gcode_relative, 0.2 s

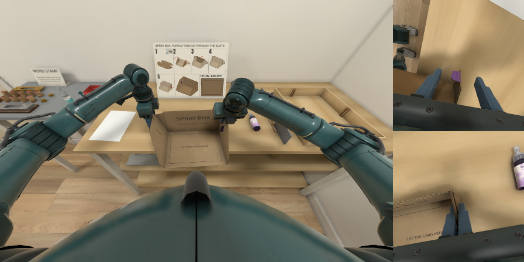R 511 -115 876, 42 2 -91, 6 -100 0, 3. L 525 194 857, 0 0 -100, 99 11 0, 65. Base. Head 0 49. Camera 108 0 1267, 66 0 -75, 0 -100 0

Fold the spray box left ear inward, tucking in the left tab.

T1 G91 G1 X0.0 Y0.0 Z0.0 A0.0 B0.0 C0.0 S0.2
T2 G91 G1 X-5.5 Y-5.1 Z5.6 A0.0 B0.0 C4.3 S65.5
